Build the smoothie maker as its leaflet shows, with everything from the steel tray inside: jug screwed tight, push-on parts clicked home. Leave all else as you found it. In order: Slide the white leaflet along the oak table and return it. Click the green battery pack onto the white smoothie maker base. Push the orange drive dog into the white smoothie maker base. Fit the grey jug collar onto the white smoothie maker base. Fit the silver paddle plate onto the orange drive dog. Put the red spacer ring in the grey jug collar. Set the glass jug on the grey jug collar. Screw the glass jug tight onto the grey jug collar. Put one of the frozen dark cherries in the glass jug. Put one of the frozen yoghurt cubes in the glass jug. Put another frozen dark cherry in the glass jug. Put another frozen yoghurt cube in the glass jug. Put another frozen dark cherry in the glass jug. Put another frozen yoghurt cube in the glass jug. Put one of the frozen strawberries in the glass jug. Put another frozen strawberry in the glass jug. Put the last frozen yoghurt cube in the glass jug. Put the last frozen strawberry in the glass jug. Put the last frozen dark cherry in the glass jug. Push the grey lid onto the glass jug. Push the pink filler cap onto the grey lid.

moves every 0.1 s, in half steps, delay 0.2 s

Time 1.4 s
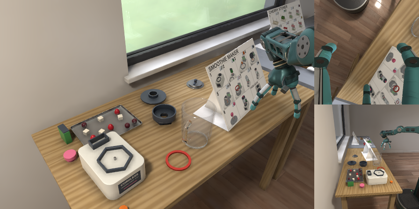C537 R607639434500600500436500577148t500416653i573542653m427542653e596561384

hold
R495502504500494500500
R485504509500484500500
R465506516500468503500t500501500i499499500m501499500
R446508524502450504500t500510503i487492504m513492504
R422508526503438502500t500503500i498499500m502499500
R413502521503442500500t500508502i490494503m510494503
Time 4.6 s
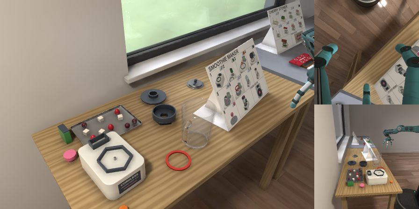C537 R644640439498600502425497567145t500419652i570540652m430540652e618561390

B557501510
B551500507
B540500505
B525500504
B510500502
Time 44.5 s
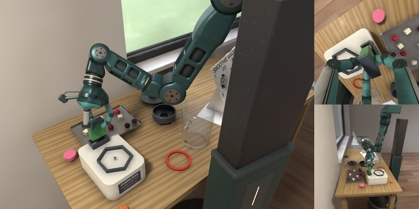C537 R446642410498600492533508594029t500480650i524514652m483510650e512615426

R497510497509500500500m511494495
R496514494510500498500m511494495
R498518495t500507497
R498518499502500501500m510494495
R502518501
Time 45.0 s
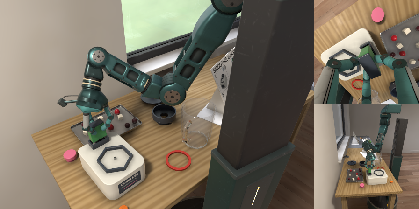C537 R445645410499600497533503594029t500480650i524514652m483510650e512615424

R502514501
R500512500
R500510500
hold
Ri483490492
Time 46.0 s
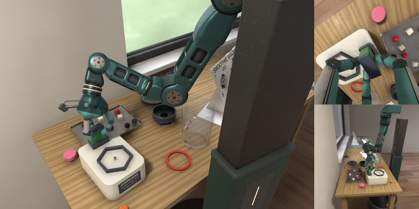C537 R445649410499600498533503595028t500480650i524514652m483510650e513616424

R500526500m510495496
R502524501t500505498m509496497
Rt500505498i483490493m509495496
hold
hold
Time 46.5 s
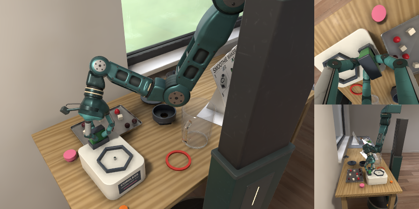C537 R446652410498600498533503595027t500482649i524514651m484510649e514616424

R498506499
R497500501
R497494501
R498488499
R498488499
hold
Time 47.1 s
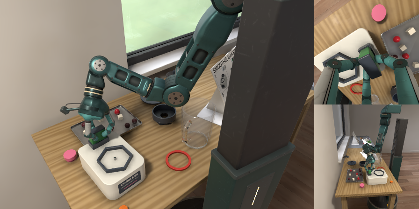C537 R446652410499600498533503595027t500481649i524514652m483510650e514616424

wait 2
R500494500t500502499i491495497m505497498
Rt500500499i499500500m499500500
R500494500t500499500i501500500
Rt500498500i501501500m499501500
Rt500498500i501501499m498501499
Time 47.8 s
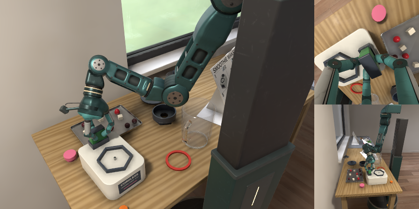C537 R445651410499600497533503594029t500481650i525515653m483510650e514616424

Rt500497500i502501499
Rt500488501i507504499m489506501
Rt500484502i507504500m485509502
Rt500488502i504502500
Rm494504501
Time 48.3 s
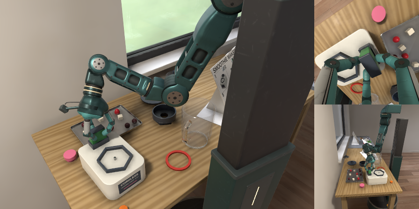C537 R445650410499600498533503595038t500475650i529516652m479512650e514616424

Rt500498501m499501501
hold
R500492500
R500478500
R501458498
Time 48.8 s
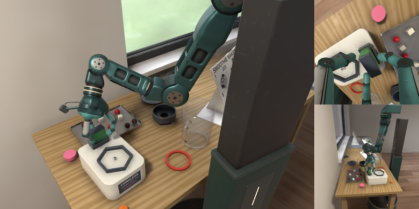C537 R445650410499600498533503595058t500463652i533519652m468519652e514616424

R503442495500498500500
R507444475501492498500
R515462448501482498500
R526490420501474498500t500505500i496498500m504498500
R534514397503466499500
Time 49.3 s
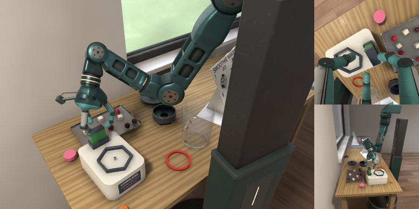C537 R446639406499600498529502596058t500463652i533519652m468519652e510614423

R540532384503462499500i496498500
R541542382501462498500t500502499i497498499m503498499
R539550386500462500500t500507498i491495497m509495497
R540554391500462500500t500501500i499499500m502499500
R543564398500464500500t500504499i495497499m505497499
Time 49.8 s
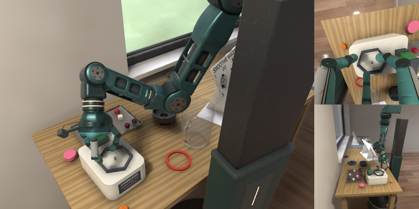C537 R456645378500600500497500600048t500468652i528516652m472516652e512615413

R541576411497466501500t500496501i504502502m496503502
R540588437497470501500t500497501
R538592469497478501500
R532582493498486499500
R522558506498492499500
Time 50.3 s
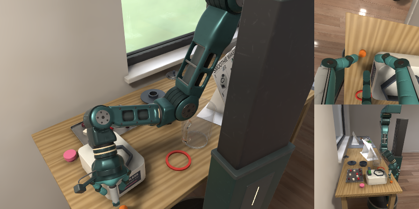C537 R466664356500600501467499595046t500468652i527516652m473515652e517615405

R510532507
hold
R500502500
hold
hold
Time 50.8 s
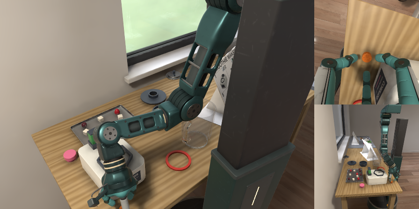C537 R471675357500600500463500593048t500468652i528516652m472516653e521617406

R500512500
R498524499
R498528499
R500524500t500503500i498499500m503499500
R500520500t500508500i493496500m507496500
R500514500t500512500i490494500m511494500
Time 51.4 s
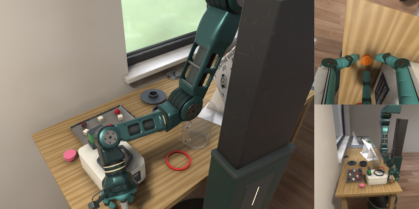C537 R470679356500600500463500593048t500468652i528516652m472516653e520617406

Rt500512500i489494500m511494500
Rt500502499i497499499m503498499
Rt500506498i492495497m508495497
Rt500510495i487492493m513492493
Rt500513494i484491491m517490491
